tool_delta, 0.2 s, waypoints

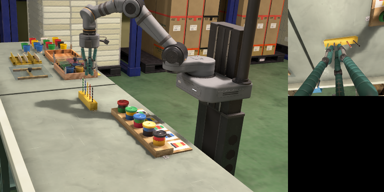R -249 547 1821, 1 100 0, 88 -1 -47, 17. Base. Camera 706, 2 34 94, 100 -6 0

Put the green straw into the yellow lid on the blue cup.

R511462506501500499500 B500500500
